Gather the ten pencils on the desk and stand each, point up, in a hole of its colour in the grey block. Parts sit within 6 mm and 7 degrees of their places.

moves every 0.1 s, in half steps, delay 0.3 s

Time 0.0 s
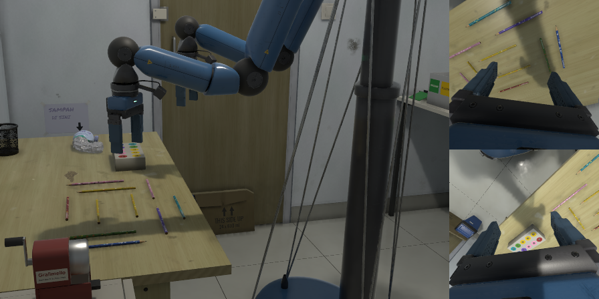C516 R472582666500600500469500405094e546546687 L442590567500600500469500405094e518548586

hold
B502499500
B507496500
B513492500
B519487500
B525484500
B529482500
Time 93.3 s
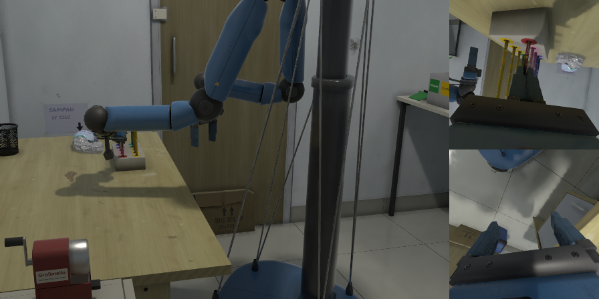C516 R483634732500600500441500419094e562580728 L417617673512550586401500514006e489574625

hold
hold
hold
hold
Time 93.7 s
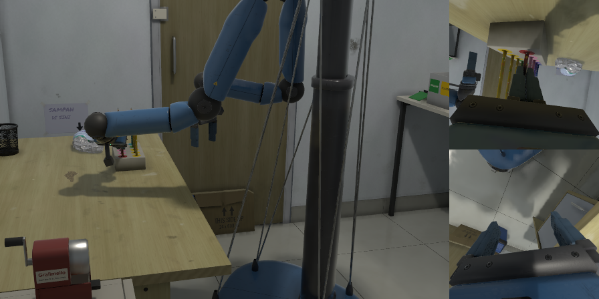C516 R483634732500600500441500419094e562580728 L417620673511550586401500513006e488574625

L501500498500500500516
hold
hold
hold
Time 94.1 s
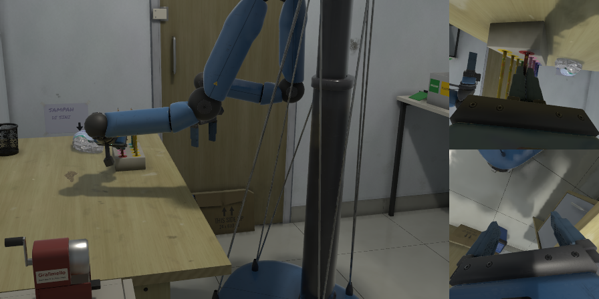C516 R483634732500600500441500419094e562580728 L417620673511550586401500513006e488574625

hold
hold
L500498494
L497492479
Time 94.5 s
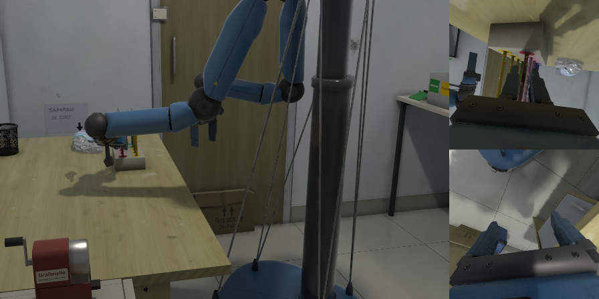C516 R483634732500600500441500419094e562580728 L417620673511550586401500513022e488574625

L492482457
L489464433
L488448419500500500533
L488442416
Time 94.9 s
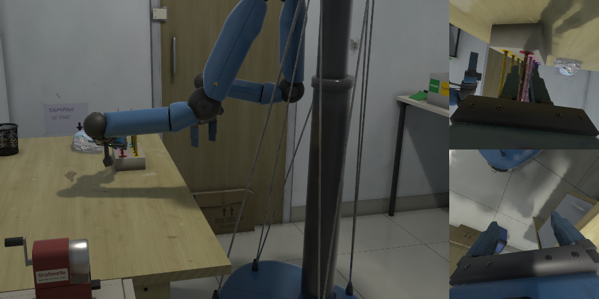C516 R483634732500600500441500419094e562580728 L416618668511550586401500513022e488573623

L490448426
L494464445
L495478466
L498488487
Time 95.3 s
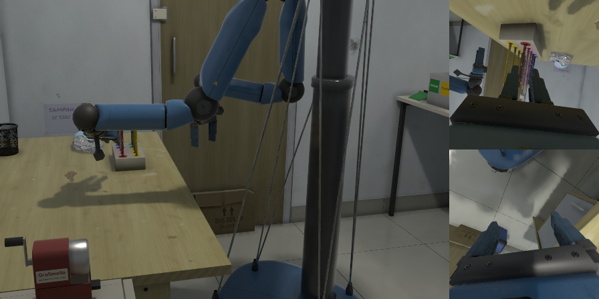C516 R483634732500600500441500419094e562580728 L414607650511550586401500513033e485572617

hold
L502500501
hold
hold
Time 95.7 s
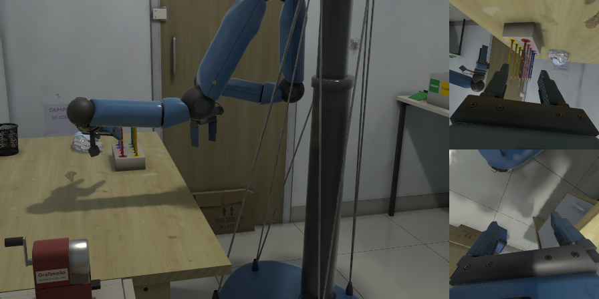C516 R483634732500600500441500419094e562580728 L413604646511550586401500513055e484571616

hold
hold
hold
hold
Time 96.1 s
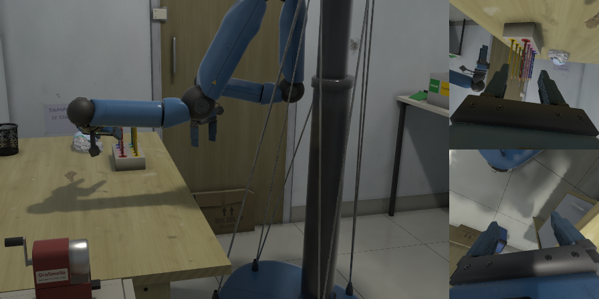C516 R483634732500600500441500419094e562580728 L413604646511550586401500513055e484571616

hold
hold
hold
hold
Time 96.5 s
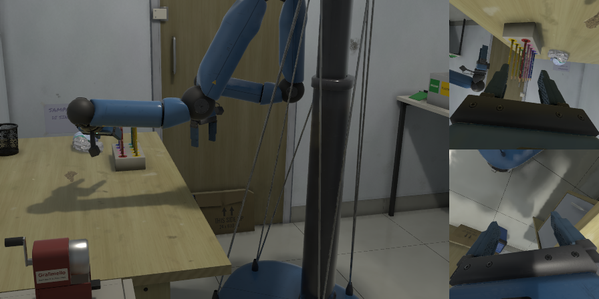C516 R483634732500600500441500419094e562580728 L413604646511550586401500513055e484571616

done
